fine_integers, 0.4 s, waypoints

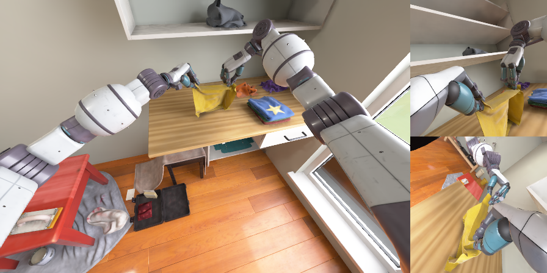R 960 -129 1016, 30 8 -95, -23 97 1, 0, tips 20 44 154, 29 60 154, 6 60 154. L 911 51 1033, 48 -49 -73, -76 17 -62, 0, tips 21 -48 154, 32 -63 155, 5 -58 153. Base. Head 0 46. Camera 229 0 1351, 69 0 -72, 0 -100 0
95995,-12868,101583,-3245,28119,633,0,1955,4377,15377,2924,5976,15392,599,5960,15441,91087,5138,103337,-16022,23102,-10988,0,2102,-4774,15429,3206,-6297,15513,522,-5822,15347,0,0,0,-5,8042

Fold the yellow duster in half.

91722,-13464,97407,-3096,29062,484,0,2525,7642,14103,2784,4053,14519,658,5038,14875,86897,4791,97989,-15579,23158,-11099,0,2537,-8070,14023,2805,-4142,14560,661,-5049,14921,-10,-21,0,8,8040
